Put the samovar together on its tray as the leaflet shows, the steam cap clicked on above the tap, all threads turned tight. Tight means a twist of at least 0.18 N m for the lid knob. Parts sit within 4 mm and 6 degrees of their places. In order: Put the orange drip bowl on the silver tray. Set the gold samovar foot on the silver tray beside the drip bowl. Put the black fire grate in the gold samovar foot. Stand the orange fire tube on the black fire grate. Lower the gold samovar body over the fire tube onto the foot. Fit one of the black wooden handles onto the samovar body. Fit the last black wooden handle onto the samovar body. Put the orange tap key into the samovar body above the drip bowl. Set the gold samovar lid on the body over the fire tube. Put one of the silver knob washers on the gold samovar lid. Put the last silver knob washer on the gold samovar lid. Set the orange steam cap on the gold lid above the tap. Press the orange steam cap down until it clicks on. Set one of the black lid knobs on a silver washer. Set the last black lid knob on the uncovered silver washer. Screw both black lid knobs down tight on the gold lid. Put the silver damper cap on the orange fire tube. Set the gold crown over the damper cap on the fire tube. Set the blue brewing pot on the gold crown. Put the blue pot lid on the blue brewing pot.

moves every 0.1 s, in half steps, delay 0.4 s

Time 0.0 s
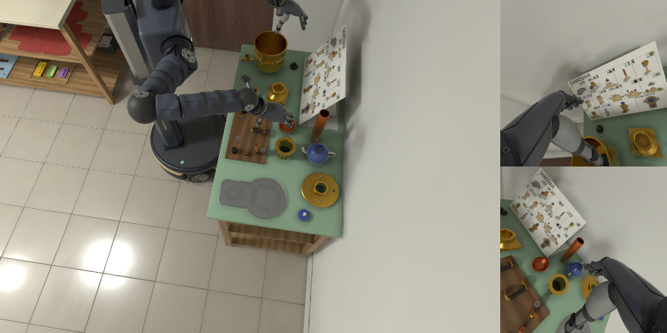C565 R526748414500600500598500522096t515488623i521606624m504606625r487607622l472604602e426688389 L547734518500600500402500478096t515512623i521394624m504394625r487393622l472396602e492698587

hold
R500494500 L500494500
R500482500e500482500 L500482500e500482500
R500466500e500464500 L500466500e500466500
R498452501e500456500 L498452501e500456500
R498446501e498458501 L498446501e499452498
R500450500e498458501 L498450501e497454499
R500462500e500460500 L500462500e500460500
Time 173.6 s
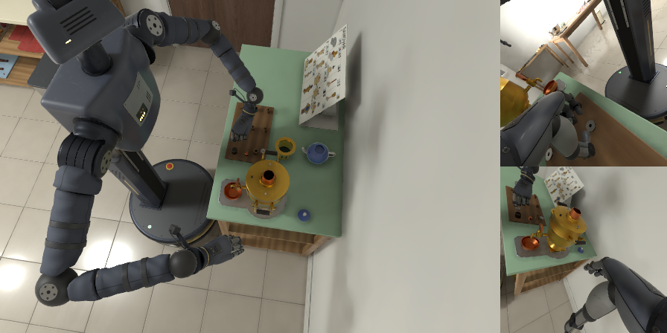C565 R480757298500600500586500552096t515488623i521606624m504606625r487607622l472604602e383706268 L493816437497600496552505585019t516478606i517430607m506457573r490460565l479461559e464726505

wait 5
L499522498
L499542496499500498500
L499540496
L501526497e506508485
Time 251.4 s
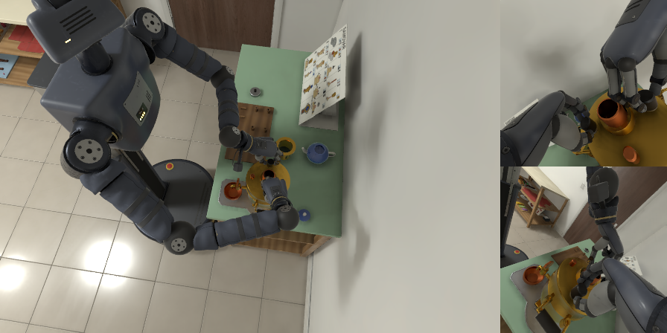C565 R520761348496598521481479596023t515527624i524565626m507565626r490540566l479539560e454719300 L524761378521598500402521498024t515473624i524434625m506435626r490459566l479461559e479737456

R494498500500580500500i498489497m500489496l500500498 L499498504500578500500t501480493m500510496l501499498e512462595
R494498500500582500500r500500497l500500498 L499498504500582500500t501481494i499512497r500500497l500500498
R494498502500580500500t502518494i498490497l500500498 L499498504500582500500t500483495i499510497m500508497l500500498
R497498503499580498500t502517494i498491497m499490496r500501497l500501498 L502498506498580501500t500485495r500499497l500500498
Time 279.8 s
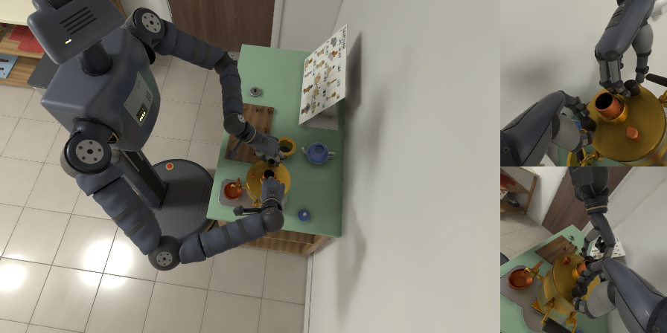C565 R520761348501598521502479598029t515525624i524569625m507569626r490540566l478540559e445718289 L524761379520598495405521521029t515475624i524430626m506432625r490458561l479460555e481732469

R500500500m499501500 Lr500500502
Lr500500502l501500501
hold
Rm500501500 L502500499r500500501
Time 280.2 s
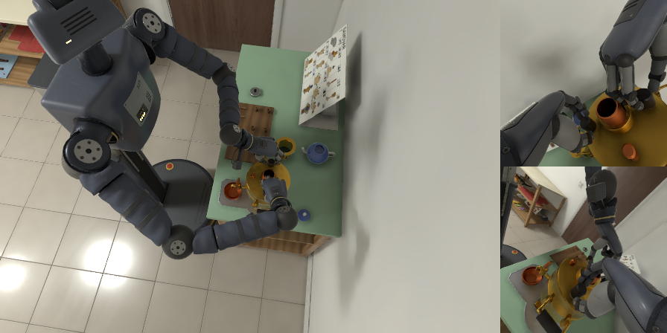C565 R520761348496598521483479596028t515525624i524569625m507568625r490540566l479539560e454716296 L524761379521598499402521503029t515475624i524431625m506431625r490460564l478461558e480736459

L500500500
Le504494501
hold
hold
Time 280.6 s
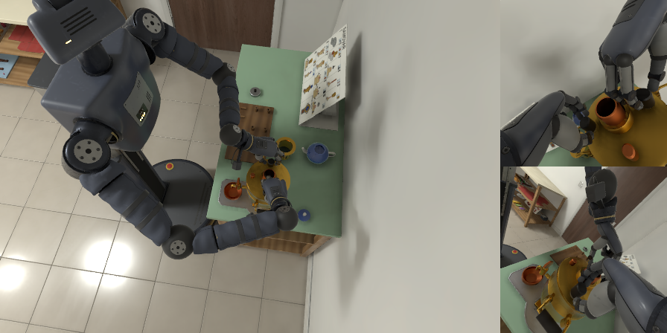C565 R520761348496598521483479596028t515525624i524569625m506568625r490540566l479539560e454716296 L524761378521598499402521503029t515475624i523431625m506431625r490460566l479461559e480736459

R499500503t500504500i500495500m500496500 Lt500496500i500504500m500504500
R499500503498502501500m500495500 L501500502
Rt500504500i500495500 L499500503500502500500t500496500m500504500
R500502500500504500500t500504499m500499499 L499500503500504500500t501500500i500499500m500499500
R500502500500508500500t501514496i499493498m500495497r500500498l500501498 L501500502501508502500t501489497i499505499m500505498r500500499l500500499
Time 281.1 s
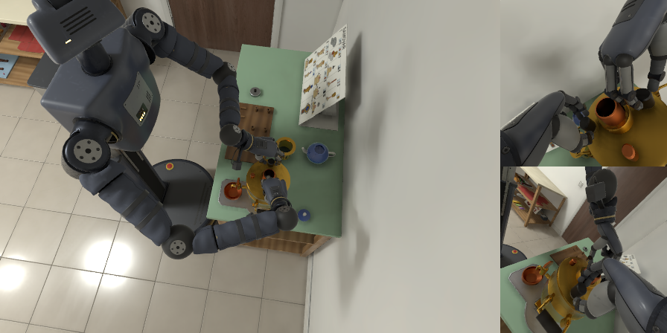C565 R520761348496598521483479596028t515525624i524569625m506568625r490540566l479539560e454715296 L524761378521598499402521503029t515475624i523431625m506431625r490460566l479461559e480735459

R497500499500516500500t502523492i498489496m500490496r500500497l501500497 L500500500501516502500t502478493i499510497m499510496r500500497l500500497
R496500499500540500500t502520493m500491496 L501498502500540500500t502473490i498514496m499513495
R496498499499566498500t503520494i498489497m500490497r500500497l501500497e428510441 L499498503500566500500r500500497
R494498500499578498500t503516495i498490497m500492497r500500497 L497498505500576500500i498514496r500500497l501499498
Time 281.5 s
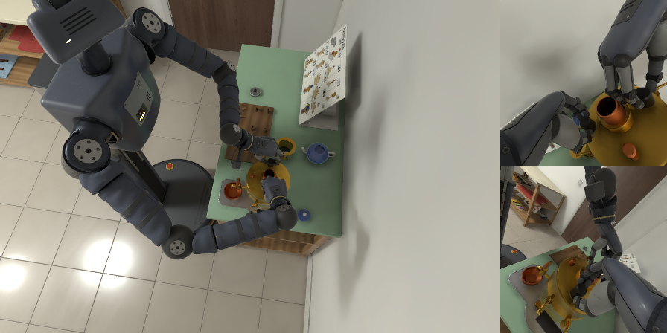C565 R520761348497598521486479597022t515528624i524565626m506565625r490540566l479539560e453716295 L524761379521598499402521505024t515472624i524433625m506434625r490460566l479461559e480735460

R494498502500580500500t503517495l500500498 L499496504498578501500t502477492l501499498e515448584
R494498502502578499500r500500497l500500498 L501498502498576501500t501479493i498514496m500511496r500500497l501499498
R497498503502574499500t503515496i498491498m500493498l500500498e449512479 L503498501498574501500t501482494i498512497m500509497r500500497l500500498
R497498503502568499500t503513497i498492498m500494498r500501497l500501498e459528497 L501498502498568501500t501483495i499510497m501508497l500500498
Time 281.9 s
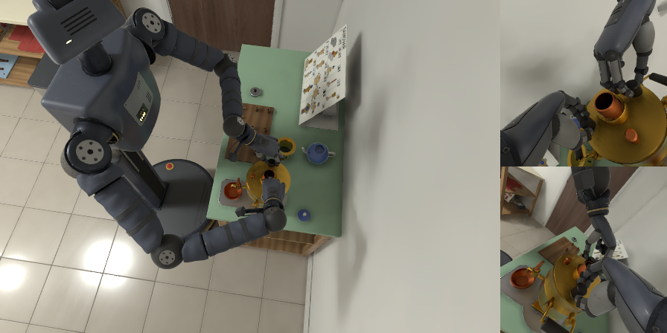C565 R520761348504598519521480596019t514530624i524565625m506564625r490540562l479539556e440718285 L524761379519598493410520539019t516469623i524434625m505436624r490460562l479461556e482729474

R497498503502564499500l500501498 L503498501498564501500t501484495i499509497m501507497r500499498l500500498
R499498503500562500500t503512497i499493498m500495498r500501498 L503498501498560501500t500487496i499508498m501506498l500499498
R501500502500560500500t503511497i499494498r500501498l500501499 L504498501498556501500i499507498m500505498r499499498
R501500502500558500500m500496498l500501499 L503498501500556500500t500487496r499499499
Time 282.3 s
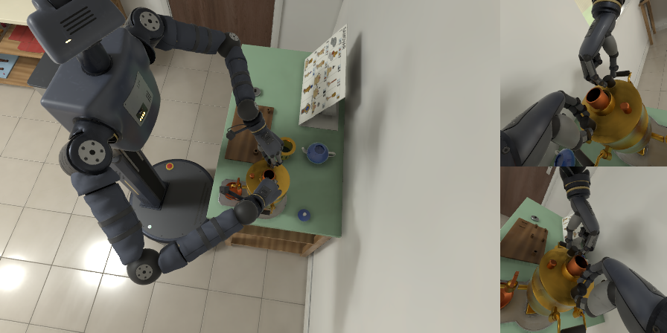C565 R519761348514598514569480570020t514530624i524564626m506564625r490540559l479539554e429720280 L524761379512598484444520580019t515469624i523435625m505436625r491460559l479460554e486716485

R501500502500562500500t503510497i499495498r499501499 L502500499500560500500l500499499
R501500502500570500500r499502499l500501499 L502500499498568501500r500498499
R503500501498576501500t503511497i499493498 L501500497498574501500
R503500503498580501500t503514496i498492498m499494498 L501500496498578501500
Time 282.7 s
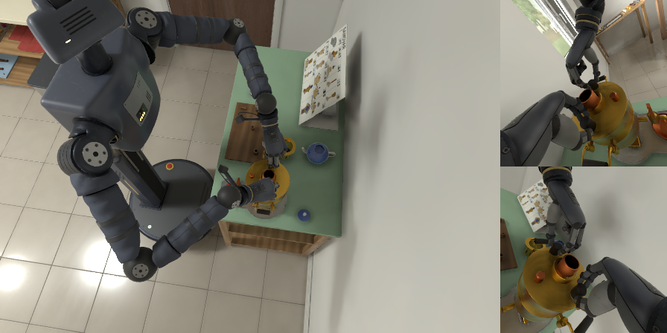C565 R519761348519598507592479533020t515529624i524564626m506564625r490541557l478541552e426729286 L524761379503598480483520597020t515470624i524435625m506436625r490459557l479459552e492707484

R503502503498570501500t503517495i498491497m499493497 L501500496498566501500
R501502502498538501500m500493498 L499498498500536500500
R498500501498512501500 L499498498499512498500t501485496i498508498m500506498
Rt503514496i499492498m500494498
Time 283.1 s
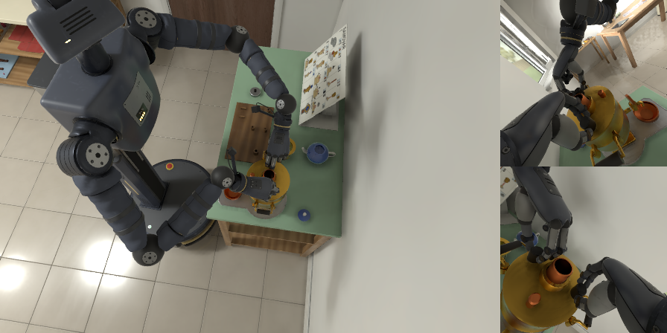C565 R519761349521598497596479483020t515529624i524565625m506564625r490543556l478542551e430741302 L525761379493598481532520592020t515470624i524435625m506435625r490457556l478458551e495710470

Rt503511497i499493498m500496498
Rt503510497
Rt502509498i499494499m500496499 Lt501487496i499507498m500505498
R500500500500498500500t501504499i499498499m500498499 L498500501500498500500t500495499i500503499m500502499
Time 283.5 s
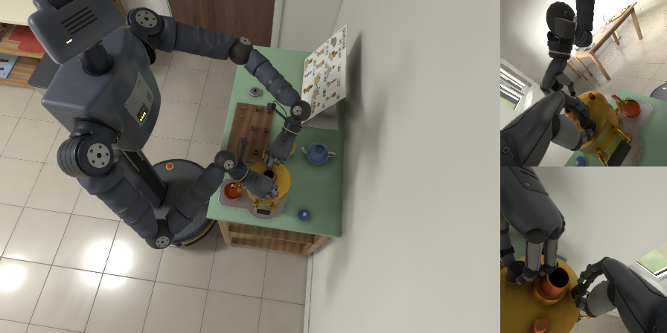C565 R519761349519598492589479460020t515530624i524565625m506564625r490543556l478542551e433744308 L525761379489598482553521582020t515470624i524435625m506436625r490457556l478458551e496710464

R499500503500496500500t500499500i500501500m500500501 L498500501500496500500t500501500i500499500m500499500
R498500501500492500500t500498500i500502500m500502500 L498500501500492500500t500502500i500498500m500498500
R498500501500486500500t500497500i500503500m500503500 L499500503500486500500t500503500i500497500m500497500
R499502498500460500500 L497502503502460499500e490500552
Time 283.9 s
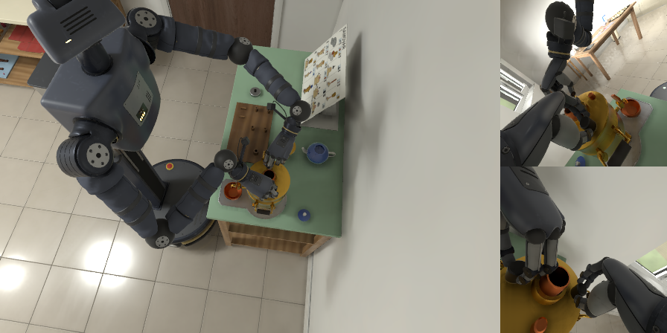C565 R519761349519598491589479461020t515529624i524565626m506564625r490543556l478542551e433744308 L525761379489598482553521582020t515470624i524435625m506436625r490457556l478458551e496710465

R499500496500430500500 L497502503502430499500m500498500
R496498495500422500500m500501500r500500501l500500501 L494500502500424500500m500498500
R496498495502432499500r500498502l501498502 L494498500498434501500e490480558
R501500496503440501500r500498502 L496498499498442501500
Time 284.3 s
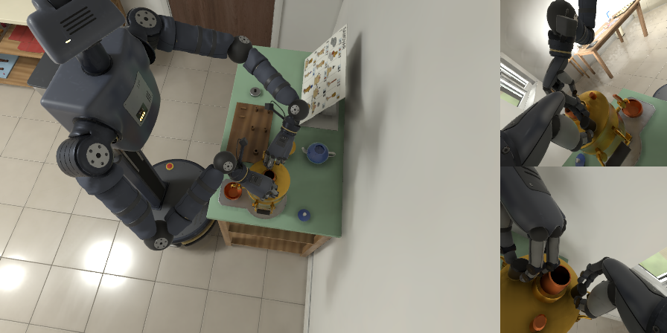C565 R519761349520598493593479470026t515527624i524568625m506567625r490543556l478542551e430742303 L525761379491598481545521587025t514473624i524432625m506434625r490457556l478458551e495710471

R501500497501442502500r500500502l500500501 L496500501498444501500e488498529
R501500497500442500500r500500501l500500501 L496500499500446500500m500501500r500500501l500500501
R501500497502442499500r500500503l500500502 L496500499500446500500t500501500r500501502l500501502
R501498496502442499500t500499500r500498503l501499504 L497498499500442500500
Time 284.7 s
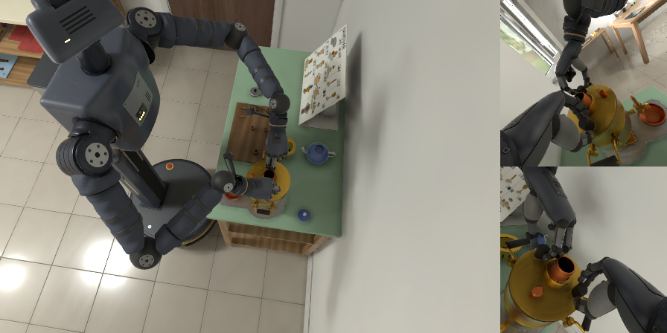C565 R519761348520598504596479520028t515526624i524569625m506569625r490542557l478541552e426731287 L524762379501598480496520598028t514474624i524431625m506431625r490457556l478458551e492706484

R503500495500438500500 L499500498500436500500r500501502
R504500494501434502500r500500502 L501500497500434500500
R505500496501426502500 L501500497499426498500m500502500
R504498501502414499500 L501500497499416498500
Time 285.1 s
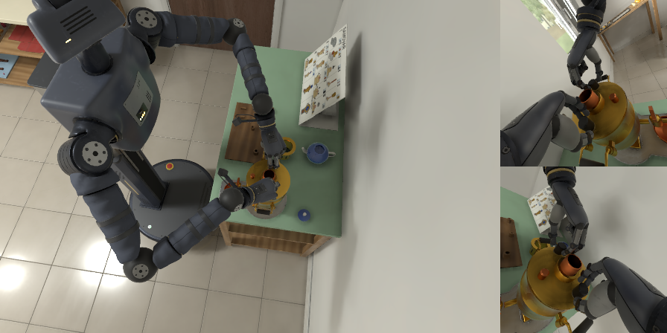C565 R519761348516598512578480559028t515526624i524569625m506569625r490541560l478540554e429720280 L523762379509598482458520588028t514474624i524431625m506430625r490458557l478459552e488713486

R504498501502408499500 L501498496500410500500m500501500l501500501
R506498500502406499500r500500501 L500500494502408499500m500499500e491546387
R505498503500430500500l500499501 L499502496502430499500m500499500r500500501l500500501
R501498502500468500500r500500501 L497502499503468501500r500501503l500502503
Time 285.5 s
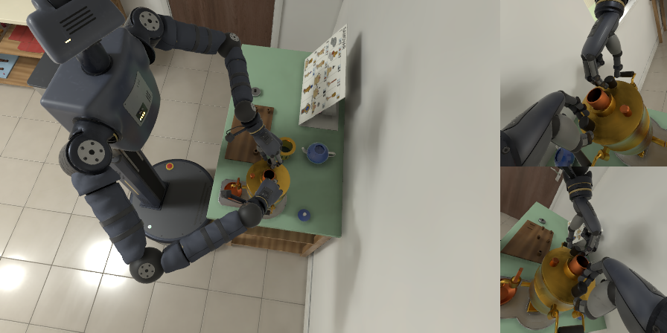C565 R519761348508598518539481590029t515525624i524570625m506569625r490541562l479540557e440718285 L523761379517598488419521555028t514475624i524431625m506432625r490459559l478459553e483727476

Rr500500501l500500501 Lt501500500r500502503
L498498501502500499500r500502503l501501503
Lr500501503l501501502
Ll500500502
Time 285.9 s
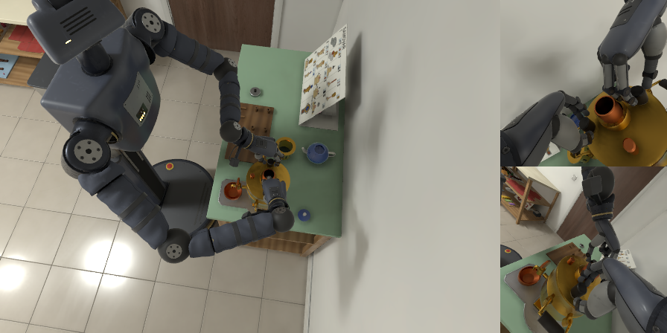C565 R520761348497598521484479596029t515525624i524569625m506568625r490540563l478539557e454715296 L524761378521598498402521504028t514475624i524431625m506432625r490459559l478459554e481734460

Ll500500502
R500502500 Lr500499501
Lr500499501l500500501
Lr500499501
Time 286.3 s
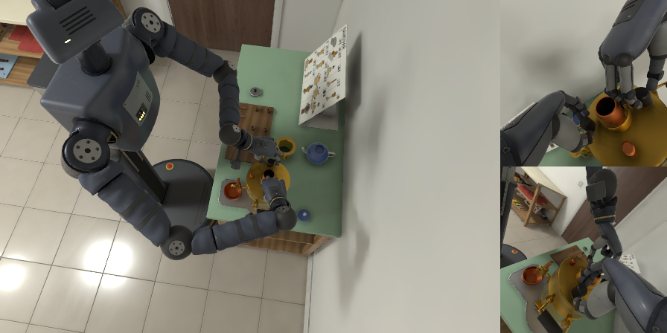C565 R520761348497598521483479596029t515525624i524569625m506568625r490540564l478540558e454715296 L523761378521598499402521504028t515475624i524431625m506432625r490461564l479461557e481734460

Rm501501500 Lr500500501
hold
Rt500503500i500495500m500495500r500500502l501499502 Lt500496500i500505500m500505500
R501500502m500495500 L499500503
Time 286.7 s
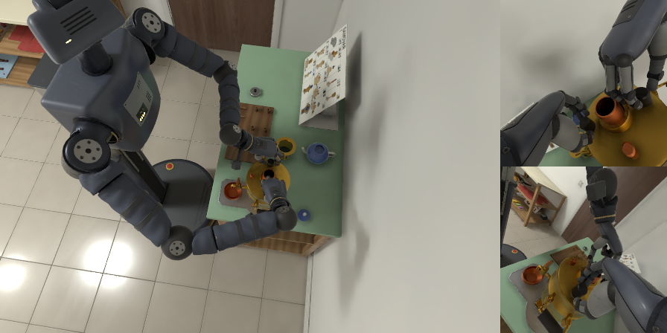C565 R520761348497598521484479596029t515525624i524569625m506568625r490540564l478540558e454715296 L524761378521598499402521504028t515475624i524431625m506432625r490460565l478461559e481734460

R499500504t500503501i500495500m499500500 Lt500496500
R499500503500502500500t500503501i499501500m500502500 L501500502500502500500t500495499i499502499m500502499
R500500500500504500500t501505499i499496499m500497499 L501500502500504500500t501485496i498507498m500507497r500499498l501499498
R500500500500508500500t502514495i498492497m500491497r500500498l500500498 L501500502500508500500t502476491i498511496m499511495r500500497
R498500501500518500500t502515495i499489497m500489497r500500497l501500497 L499498503500518500500t501485496i499507498m500506497l501499497
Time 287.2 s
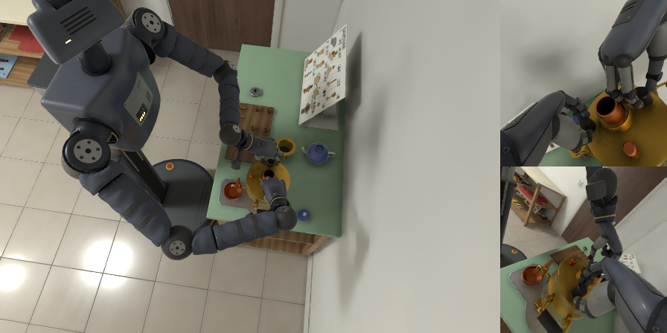C565 R520761348497598521484479596024t515527624i524566626m506566626r490540566l479539560e454715296 L523761379521598499402521504023t515473624i524434626m506435626r490460566l478461559e481734460

R496498499500544500500t501514496 L499498503500544500500t501487496r500500497
R495498497500568500500r500500497l501501497 L501498502500566500500t500489497r500500497l500500498e512466580
R493498498500578500500t502516495m499491497r500500497 L499496504500576500500t500487496i499508498m500506498l500500498
R494498500500580500500t503517495l500500497e430494447 L499496504500578500500t500485495i499509497m500507497r500500497l500500498
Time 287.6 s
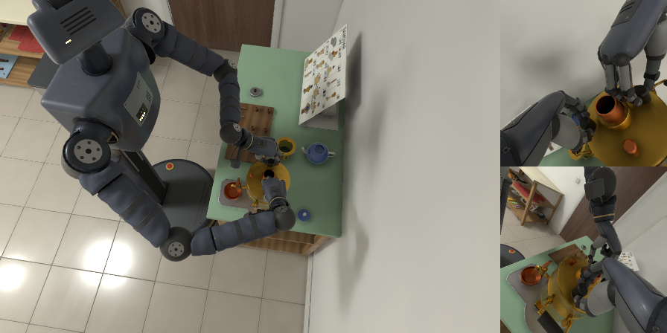C565 R520761348498598521491479597020t515529624i524564625m506565625r490540564l479539558e451716294 L524761379520598498403521511020t516470624i524435625m506436625r491460563l479460557e481733463

R496498499500576500500i498491498r500500497l500500498 L501498504500574500500t500483495i498510497l500499498
R496498501500572500500t502515496i498492498l500500498e453508478 L503498503498570501500t500484495r499499497l500499498
R496498501499566498500t502514496m500492497r500501497l500501498 L503498503498566501500m499508497l500499498
R496498501499562498500t502513496i499493498l500501498e471532507 L503498503498560501500
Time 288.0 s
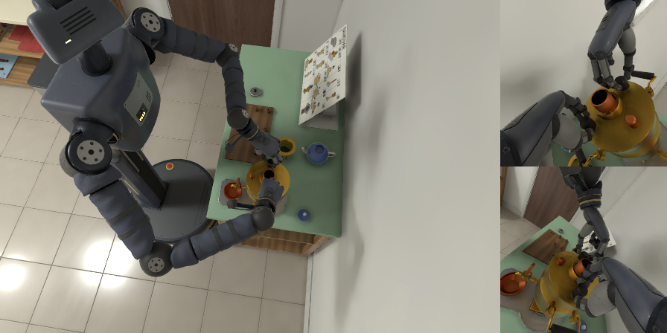C565 R519761348508598518542480588020t514529624i524563625m506564625r490540561l479539555e437718283 L523761379516598488422520559020t516470624i524435625m506436625r491460560l479460554e484725479

R498498501500560500500t502512497m500493497 L503498501498558501500t499484495r500499498l500499498
R498500501500558500500t501511497i499494498r499501499l500501499 L504498501500556500500
R501498502499556498500t501510497m500494498l500501499 L507498502500554500500r500499499
R500498500499558498500 L504498501500556500500r500498499
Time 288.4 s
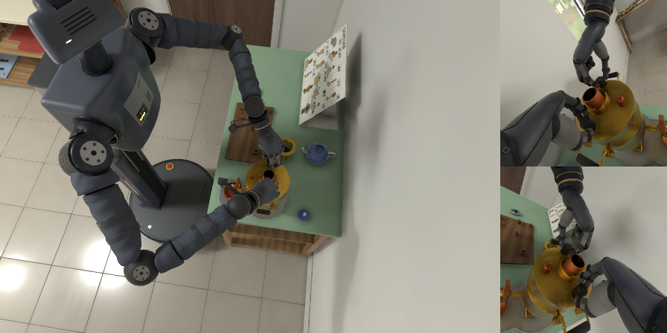C565 R519761348516598512576480562020t515529624i524564625m506564625r490541558l479540553e430719280 L524761379510598482454520587020t516470624i524435625m506436625r490459558l478459552e487715486

R500498500499566498500r500501499l500501499 L504498501498564501500
R503500501500574500500t501512497 L504500499498572501500
R503500501498578501500t501513497r500501499 L504498499498576501500
R503500501497572499500i498493498m499494497 L503498497500572500500t499488496i499509498m501506498
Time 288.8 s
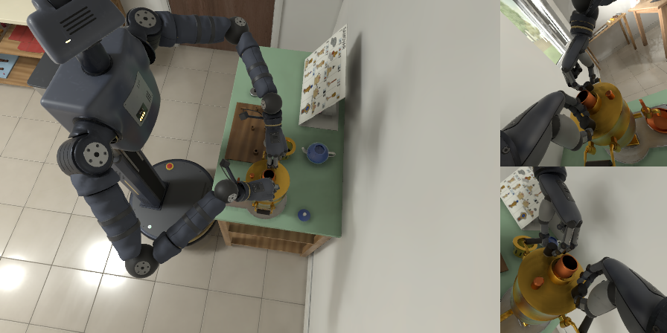C565 R519761349520598504596480519020t515528624i524564625m506564625r490542557l478541551e426732288 L524761379501598480498520598020t516470624i523435625m506436625r490458556l478458551e493706483

R500498500497544499500 L501498497500544500500t499491497i499507498m501505498
hold
Ri499494498m500494498 L496498501500502500500
R500498500500500500500 Lt500489497
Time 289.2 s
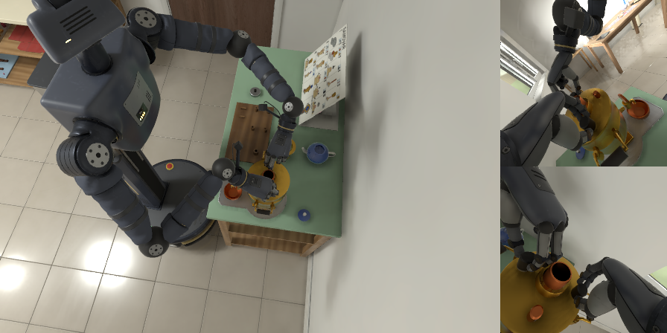C565 R519761349520598495594480472020t515528624i524564625m507564625r490543556l478542551e430741301 L525761379491598481542521588020t515470624i523435625m505436625r490457555l478458551e495709472

Lt500486496i499508498m500507498
Lt500487497i499507498m500506498
hold
Lt501488497
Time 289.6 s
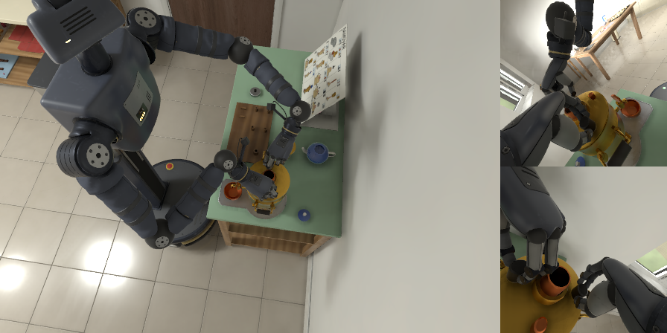C565 R519761349519598492589479460020t515528624i524563625m506564625r490543556l478542551e433744308 L525761379489598482553521582020t514471624i524435625m506435625r490457555l478458551e496709464

Rt501509497i499496499m500496498 Lt500492498i499505499m500504499
R498500501t500503500i500499500m500499500 L501498502500498500500t500498500i500502500m500501500
R498502501500496500500t500499500i500501500m500501500 L501500502500496500500t500501500i500499500m500499500
R498500501500492500500t500498500i500502500m500502500 L499500503500492500500t500502500i500498500m500498500
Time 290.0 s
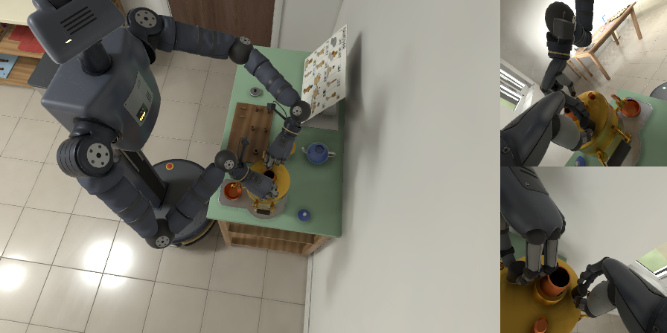C565 R519761349519598492589480460020t515528624i524563625m506564625r490543556l478542551e433744308 L525762379489598482553521582020t514470624i524435625m506435625r490457555l478458551e496709464

R497500499500480500500t500497500i500503500m500503500e493488471 L498500501500482500500t500502499i500498499m500498499
R497500499500450500500 L498502501502452499500t500502500e488498561
R497500497500426500500m500502500 L496502501502428499500t500501500i500499500
R497498497500426500500i500501500m500502500r500500501l500500501 L494498502500430500500m500499500e485478576
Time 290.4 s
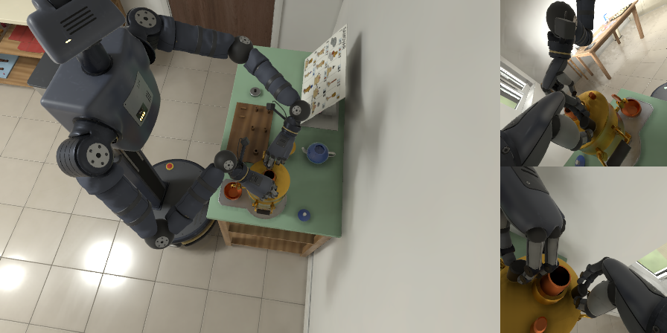C565 R519761349519598492591479463024t515526624i524565625m506565625r490543556l478542551e432743307 L525761379489598482551521584024t514472624i524433626m506433626r490457555l478458551e496709466

R499498496502436499500r500500503l500498504 L494498500498440501500
R501500497502444499500 L498498501498446501500i500501500e500462538
R501502497502446499500r500500503l501498502 L498500501498448501500e498476526
R501500497500448500500l501500502 L496498499500450500500m500501500e487512519
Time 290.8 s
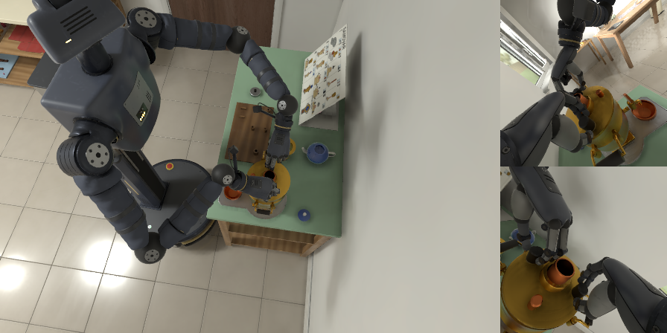C565 R518761349520598500598480506028t515524624i524568625m506568625r490543556l478542551e427735292 L524762379498598480511520597027t514474624i524431625m507431625r490457555l478458551e493707480

R499498498500448500500i500501500r500500502l501499502 L493500498500450500500
R499498498503446501500l501500503 L497500499500448500500
R503498497503442501500r500500502l501499502 L500500500500442500500m500502500
R505500496500436500500r500500502l500500502 L501500497500436500500
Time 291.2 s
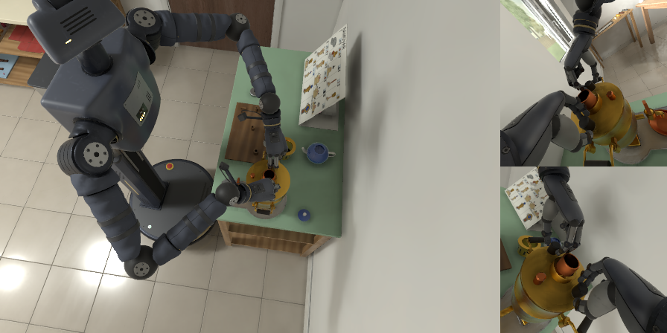C565 R519762348519598508587480544029t515524624i524568625m506569625r490542560l478540554e427725282 L524762379506598481474520594027t514474624i524432625m507431625r490457555l478458551e492704486

R504500499500428500500l500500502 L501500497499428498500
R504500499501418502500r500499501 L499498498499420498500m500502499
R504498501502412499500i499499500r500499501 L499498496500414500500
R505498503502408499500 L501500496502412499500
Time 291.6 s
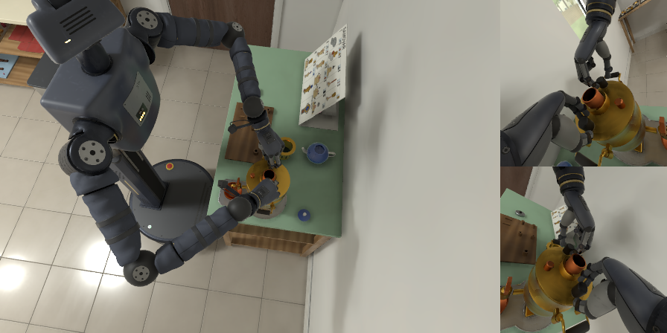C565 R519762348513598515561480577030t515524624i524569625m506569625r490542562l479539557e432717280 L523762379513598484437520575027t514474624i524432625m507431626r490457555l478458551e487716484

R504498501500422500500r500499501 L501502496502424499500
R503498501500456500500 L499500496502458499500m500499500r500501501l500501501
Rr500499501
hold
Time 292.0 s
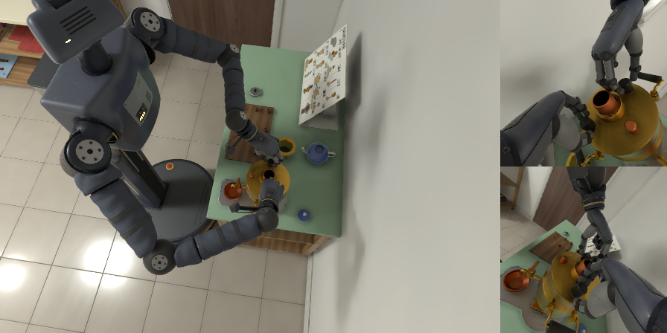C565 R519761348503598520512479597030t515524624i524569625m506569625r490542563l479539559e443717286 L524761379519598492408521532026t514474624i524432625m507433625r490457555l478458551e484727474

Ri501499500 Lr500500501
Lt501501500i500499500r500500503l501501504
Rt500503500i500497500m500498500r500500502l500500501 Lt501499500i500502500m500502500r500502510l501502508
R498500501t500505500i500494500m500495500 L501500502t501496500i500505500m500504500r500502509
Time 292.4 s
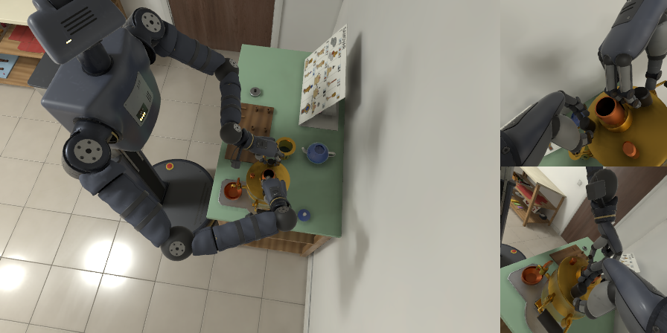C565 R520761348497598521484479597029t515524624i523569626m506568625r490540564l479539559e453715295 L524761378521598498402521507027t514474624i524432625m507432625r490458556l478459551e482732461

R497500503500502500500t500505500i499499500 L499500504500502500500
R497500503500504500500t500502499i500498499m500499499 L497500503500504500500m500504500
R498500501500504500500t501509497i499495498m500497498r500500498l501500499 L499500503500504500500t500493498i499504499m499503499r500500499e505494509
R498500501500508500500t502513496i499492498m500495498r500500497l501500497 L499500503500506500500t501482495i498509497m499508497r500500497l500500498
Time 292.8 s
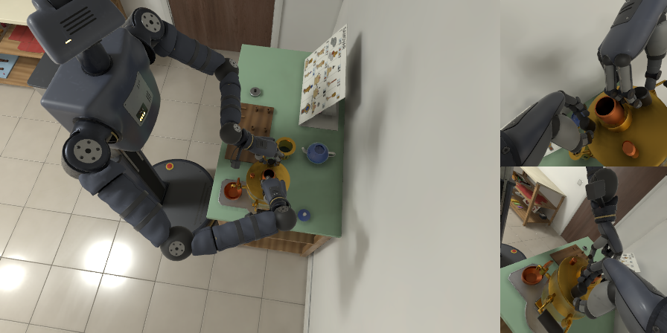C565 R520761348497598521485479597025t515526624i524567626m506567625r490540566l478539559e453715295 L524761378521598498402521507024t515473624i524434625m507433625r490460565l479461558e483732461

R498500501500514500500t502515496i499492498m500493498 L501500502500512500500t502476492i498512496m499510496l501500497
R497498499500536500500t502518495i499490497m500491497r500500497 L501500502500534500500t501479493i498511496m500509496r500500497
R496498499500560500500r500500497l501500498 L499498504500560500500i498512496m500510496r500500497l501499497
R494498500500574500500t503520494i498488497m500490496l501500498e426502442 L499498504500574500500t501482494m500509497r500500497e508456584
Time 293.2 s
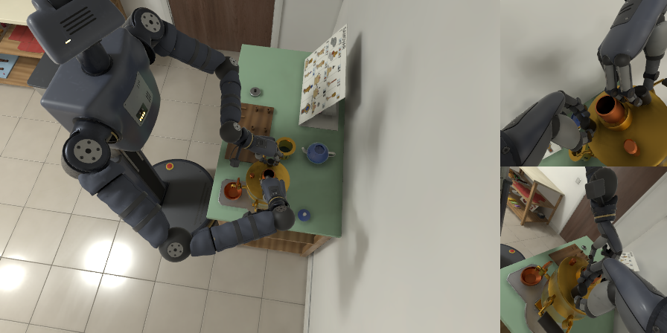C565 R519761348498598521488479597021t514529623i524565625m506565625r490540565l479539559e452716294 L524761379521598498403521510021t515471624i524435626m506435625r490460565l479461559e483731463

R496498499500580500500r500500497l500500498 L499498504500576500500t500483495i498511497r500500497l500500498
R496498499500578500500l500500498 L501498502500574500500t500484495m500508497r500500497l500500498
R496498501500572500500t503517495i498489497m499491497r500500497l500500498e451512478 L501498502498570501500t500485495i498510497l500500498
R497498503501566497500t503515495i498491497m499492497l500501498 L503498503498566501500t500486496m500507497r500499497l500499498
